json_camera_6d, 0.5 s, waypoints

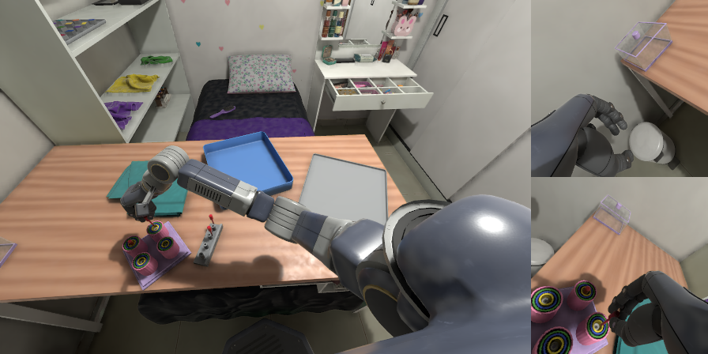R -345 114 602, -8 69 72, -99 -10 -1, 0, tips 15 39 123, 25 56 126, 6 49 124, -11 43 56, -22 42 51. L -580 343 361, 0 66 75, 98 14 -13, 29, tips 14 -25 124, 24 -69 125, 6 -69 125, -10 -40 66, -21 -39 60. Base. Head -26 49. Camera 665, 0 -66 -75
{"right": {"position": [-0.345, 0.114, 0.602], "rotation": [-0.066, 0.717, -0.694, -0.995, -0.101, -0.010], "gripper": 0.000, "thumb": [0.015, 0.039, 0.123], "index": [0.025, 0.056, 0.126], "middle": [0.006, 0.049, 0.124], "ring": [-0.011, 0.043, 0.056], "little": [-0.022, 0.042, 0.051]}, "left": {"position": [-0.580, 0.343, 0.361], "rotation": [0.191, -0.738, 0.647, 0.982, 0.144, -0.127], "gripper": 0.029, "thumb": [0.014, -0.025, 0.124], "index": [0.024, -0.069, 0.125], "middle": [0.006, -0.069, 0.125], "ring": [-0.010, -0.040, 0.066], "little": [-0.021, -0.039, 0.060]}, "base": [0.000, 0.000, 0.000], "head": [-0.458, 0.849]}

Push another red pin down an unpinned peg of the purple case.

{"right": {"position": [-0.345, 0.126, 0.616], "rotation": [-0.065, 0.717, -0.694, -0.995, -0.100, -0.010], "gripper": 0.000, "thumb": [0.017, 0.045, 0.122], "index": [0.022, 0.047, 0.123], "middle": [0.007, 0.050, 0.125], "ring": [-0.011, 0.043, 0.056], "little": [-0.022, 0.042, 0.051]}, "left": {"position": [-0.580, 0.343, 0.361], "rotation": [0.189, -0.738, 0.648, 0.982, 0.141, -0.126], "gripper": 0.030, "thumb": [0.014, -0.025, 0.124], "index": [0.024, -0.069, 0.125], "middle": [0.006, -0.069, 0.125], "ring": [-0.010, -0.040, 0.066], "little": [-0.021, -0.039, 0.060]}, "base": [0.000, 0.000, 0.001], "head": [-0.448, 0.849]}
